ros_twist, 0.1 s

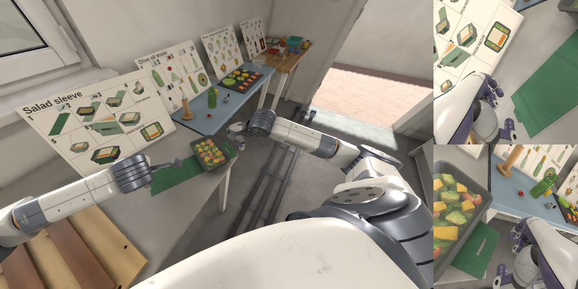R 491 -280 806, 0 0 -100, 100 10 0, 29, tips 16 16 107, 16 78 108, 6 44 74, -10 40 66, -22 39 60. L 452 103 828, 1 21 -98, -100 -2 -2, 27, tips 16 -18 106, 16 -76 107, 6 -44 74, -10 -40 66, -21 -39 60. Base. Camera 121 -31 1306, 60 -26 -76, -40 -92 0

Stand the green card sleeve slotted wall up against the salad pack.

right_twist: {linear: {x: 0.000, y: 0.000, z: 0.000}, angular: {x: 0.00, y: 0.00, z: 0.00}}
right_gripper: {position: 0.029}
right_thumb: {thumb_x: 0.000, thumb_y: 0.000, thumb_z: 0.000}
right_index: {index_x: 0.000, index_y: 0.000, index_z: 0.000}
right_middle: {middle_x: 0.000, middle_y: 0.000, middle_z: 0.000}
right_ring: {ring_x: 0.000, ring_y: 0.000, ring_z: 0.000}
right_little: {little_x: 0.000, little_y: 0.000, little_z: 0.000}
left_twist: {linear: {x: -0.007, y: 0.057, z: -0.058}, angular: {x: 0.11, y: -0.06, z: 0.17}}
left_gripper: {position: 0.027}
left_thumb: {thumb_x: 0.000, thumb_y: 0.000, thumb_z: 0.000}
left_index: {index_x: 0.000, index_y: 0.000, index_z: 0.000}
left_middle: {middle_x: 0.000, middle_y: 0.000, middle_z: 0.000}
left_ring: {ring_x: 0.000, ring_y: 0.000, ring_z: 0.000}
left_little: {little_x: 0.000, little_y: 0.000, little_z: 0.000}
cmd_vel: {linear: {x: 0.000, y: 0.000}, angular: {z: 0.00}}
